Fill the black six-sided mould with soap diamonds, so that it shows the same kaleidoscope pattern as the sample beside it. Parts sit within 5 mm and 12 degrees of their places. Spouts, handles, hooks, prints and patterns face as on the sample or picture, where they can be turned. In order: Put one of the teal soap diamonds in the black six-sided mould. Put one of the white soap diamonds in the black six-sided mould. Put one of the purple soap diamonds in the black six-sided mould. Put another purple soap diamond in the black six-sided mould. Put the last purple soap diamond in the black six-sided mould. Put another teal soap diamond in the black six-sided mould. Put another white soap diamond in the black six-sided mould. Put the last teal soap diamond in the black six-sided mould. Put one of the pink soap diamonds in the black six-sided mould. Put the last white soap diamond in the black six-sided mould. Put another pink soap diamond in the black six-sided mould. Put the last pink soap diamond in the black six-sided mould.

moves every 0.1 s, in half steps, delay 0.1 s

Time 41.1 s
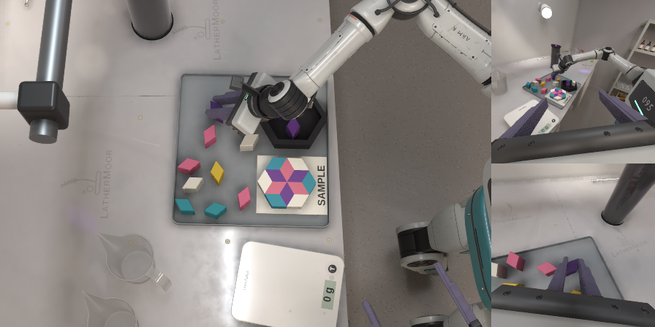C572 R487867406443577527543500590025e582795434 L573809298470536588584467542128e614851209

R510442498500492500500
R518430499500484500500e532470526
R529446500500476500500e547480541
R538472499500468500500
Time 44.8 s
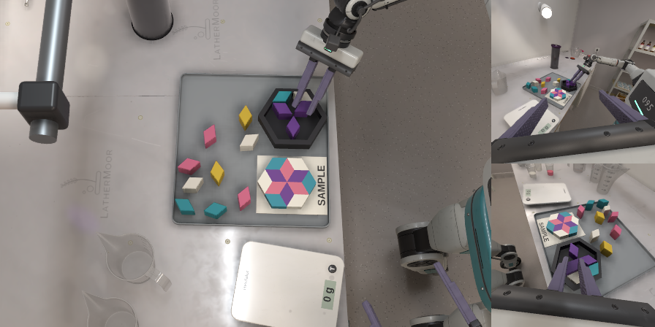C572 R537866403467577445414500551025e631811462 L573808298470536588584467542128e614851209

R500510500500500500510
R500504500500500500506
hold
hold
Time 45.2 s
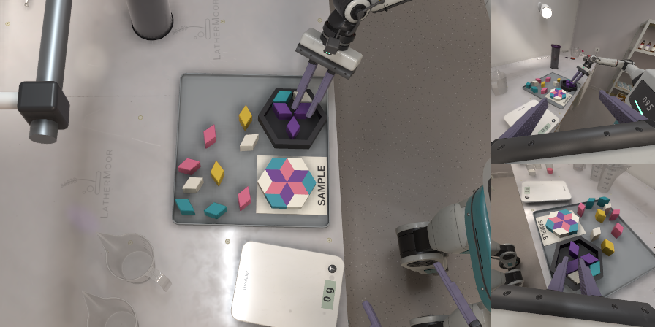C572 R537867403467577445414500551025e630811462 L573808298469536588584467542128e614851209

hold
hold
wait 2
R500484500500500500515
R495470496500502500500
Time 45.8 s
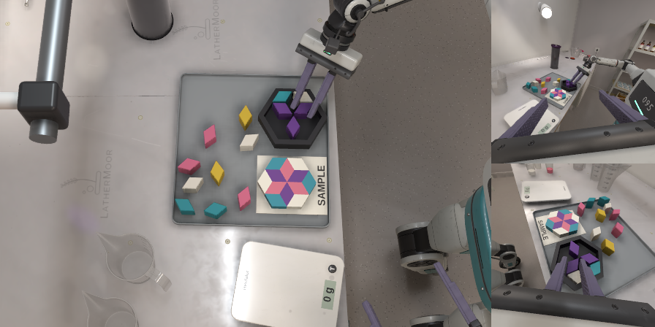C572 R537867403468577446414500551031e631811462 L573809298470536588584467542128e614851209

R477464474500504500500
R457466450500506500500
R443480432500510500500e433462483
R437494425500512500500e425456477
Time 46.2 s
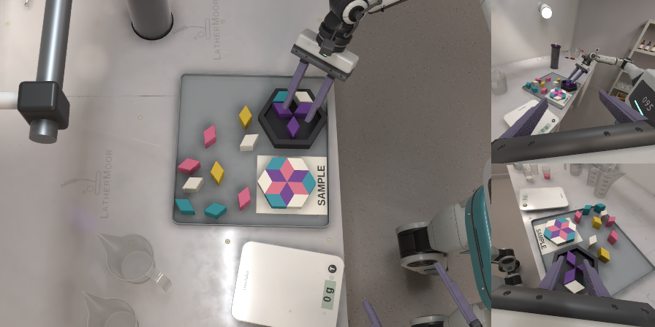C572 R530860396465577447416500555046e620806460 L573808298469536588584467542128e614851209

R433498424499512502500e420456468
R434500422499512502500
R432498421499512502500
R434500422499512502500
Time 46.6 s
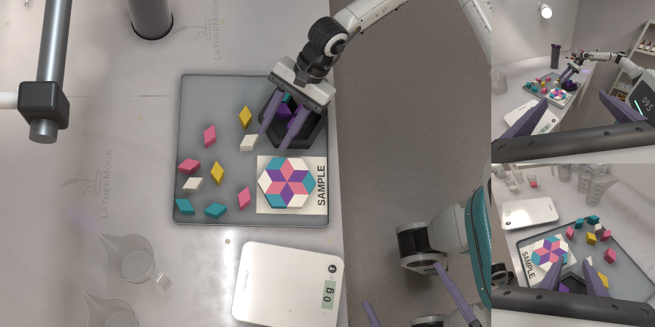C572 R516859378461577450422500562046e602797451 L573808298469536588584467542128e614851209

R433502424499512502500
R433502424499512502500
R433504424500512500500
R433506424500512500500e433476419
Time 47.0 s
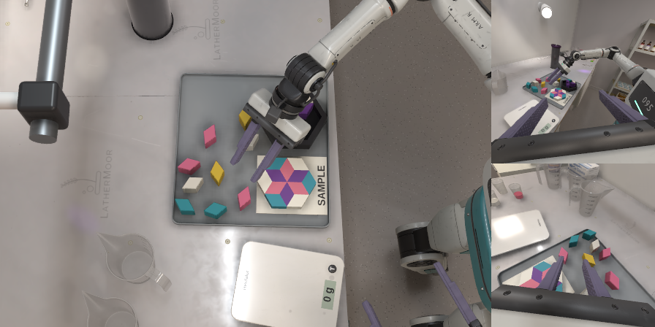C572 R501860361457577454427500569046e585792437 L573808298469536588584467543128e614851209

R438510428499512502500e442486423
R447514439499510502500e453500433
R468518464499506502500
R486516487
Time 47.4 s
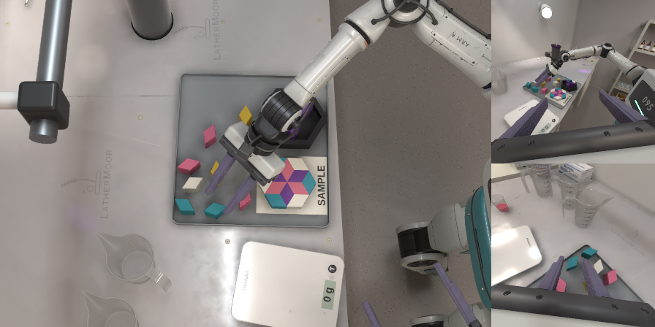C572 R489862347453577457432500574046e575791422 L573809297469536588584467543128e614851209

R496510498
hold
R500502500
hold
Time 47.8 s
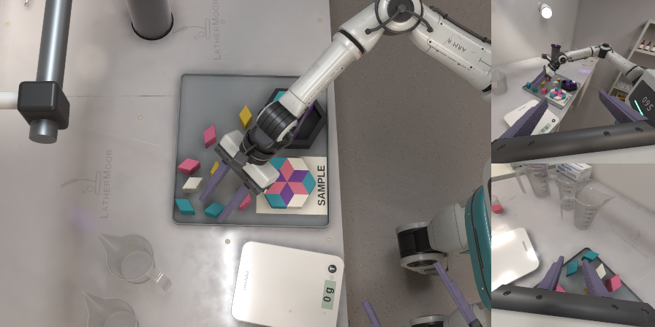C572 R488864346453577457433500574046e575791422 L573808298470536588584467542128e614851209

hold
hold
R500502500500502500500
R500508500
